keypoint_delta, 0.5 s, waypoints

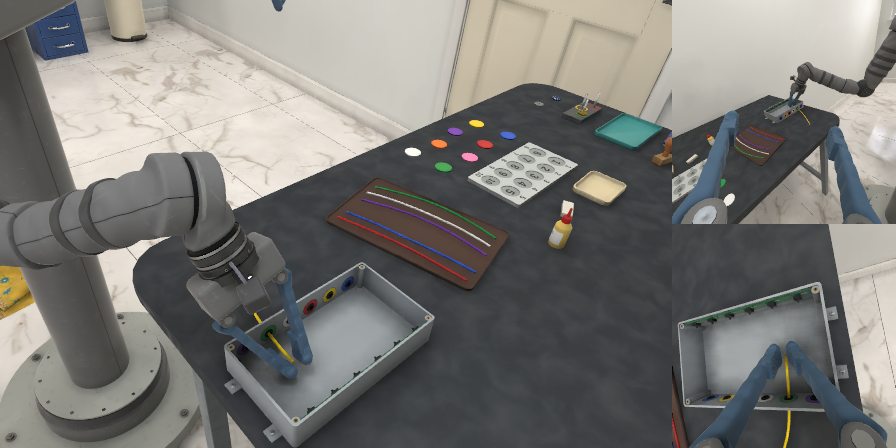R -22 519 380, 46 87 -15, -71 26 -66, 8. L -33 249 1024, 5 14 -99, -94 34 0, 124. Camera 1308, 4 62 78, 100 -6 0

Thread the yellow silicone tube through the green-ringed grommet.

R496487501507497507493503493
